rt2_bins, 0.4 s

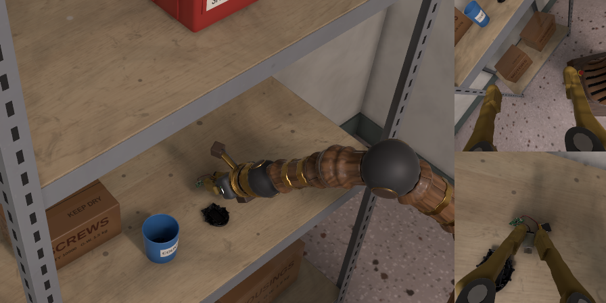R 564 -459 706, 45 -53 -72, -76 -65 0, 15. L 405 86 782, 21 -70 -68, -98 -11 -18, 100. Camera 567 597 1953, -1 -68 -74, -100 -4 6

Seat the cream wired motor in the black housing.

0 127 157 133 112 132 93 226 128 128 128 128 128 128 0
